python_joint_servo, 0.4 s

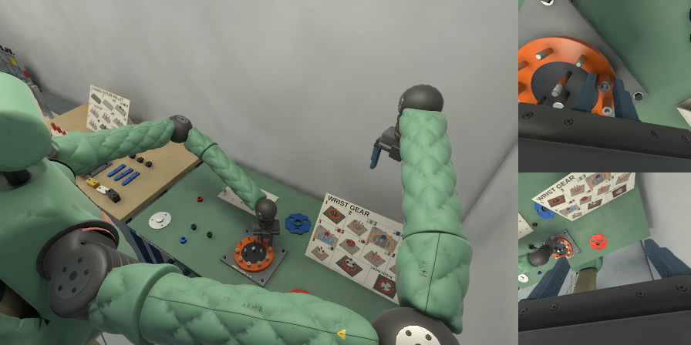R joints 112 63 -97 94 -79 101 -148, 781 -486 609, 0 0 -100, 0 -100 0, 110. L joints 74 15 -110 94 -109 68 -47, 659 -115 54, 0 0 -100, 73 -68 0, 26. Torso joints 923. Base. Camera 122 -678 1159, 50 55 -67, 73 -69 -3
right.servo_j([1.952, 1.097, -1.699, 1.647, -1.387, 1.762, -2.585])
right.gripper.move(0.110)
left.servo_j([1.292, 0.254, -1.915, 1.643, -1.907, 1.192, -0.815])
left.gripper.move(0.026)
torso.move(0.923)
base.move(0.000, 0.000, 0.000)

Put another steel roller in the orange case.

right.servo_j([1.953, 1.096, -1.699, 1.648, -1.387, 1.763, -2.583])
left.servo_j([1.343, 0.334, -1.893, 1.707, -1.869, 1.215, -0.854])
